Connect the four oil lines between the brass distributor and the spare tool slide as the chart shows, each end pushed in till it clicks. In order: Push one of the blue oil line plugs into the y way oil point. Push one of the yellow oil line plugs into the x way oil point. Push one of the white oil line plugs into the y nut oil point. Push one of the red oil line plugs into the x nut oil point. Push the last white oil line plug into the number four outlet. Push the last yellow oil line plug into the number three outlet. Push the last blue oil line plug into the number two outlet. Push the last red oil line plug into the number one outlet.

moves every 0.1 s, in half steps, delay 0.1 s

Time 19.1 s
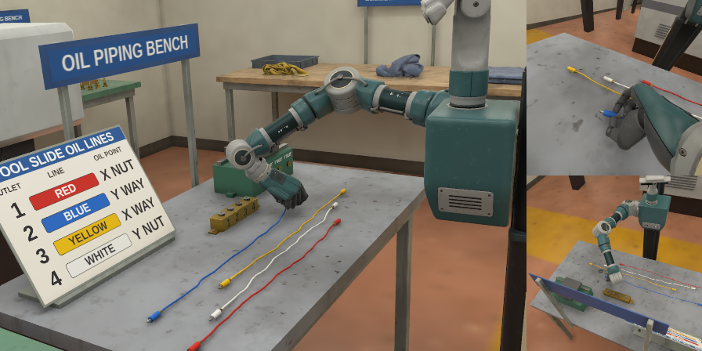C517 R515646654511589544596503471001t518535606i519557608m506544564r490542557l478541552e555565651

R518460565499450510500
R518466567501448508500m500500501
R518476569499448508500r500500501l501499501e567478548
R519488571497448508500e578502559
R519500573495450508500e586518562
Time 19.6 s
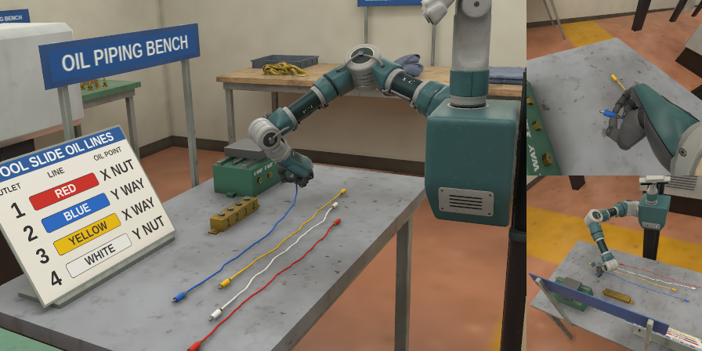C517 R518638672483589541598511515001t518535606i518557608m506544566r490542558l478541553e572557663

R521508576495450508500e589528558
R519512575494448508500i501496498r500500499l500501499e599538556
R519512575494448508500t500505498i501495497m500500499r500500498e601546551
R519512577495448508500m500500498r500501498l500501498e603550543
R517512575495450508500t501506497i501494497r500501498e594542530
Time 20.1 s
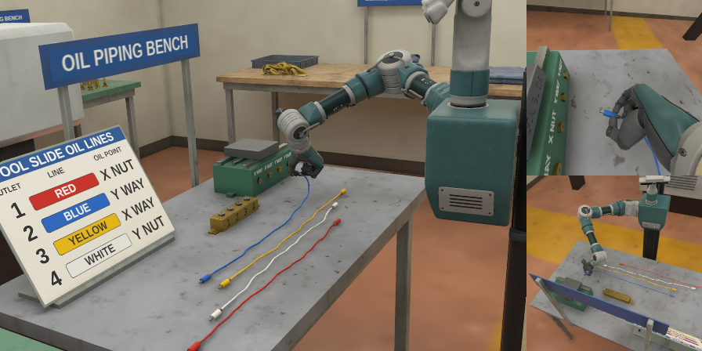C517 R522641690462589523581520556001t518535606i519557607m506544565r490542558l478541552e597566676

R506510568496454506500t501507497i501494497m500501498e573528519
R490508556496460506500
R475506539496468504500
R470506526496476502500i501493497
R477502513498488502500i501494497
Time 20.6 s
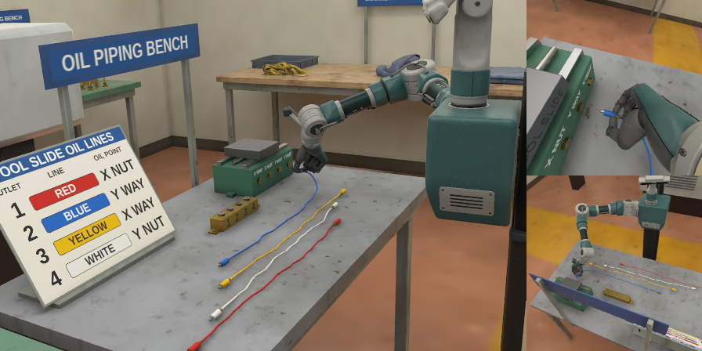C517 R520643705453588504555526579001t518535606i519556607m506545563r490543556l478542551e607570679

R492500503500496502500t500505498i501495498
Rt500503499i500497498
Rm500499502r500500501l500500501
Rr500499502
R496498498m500499502l501499502
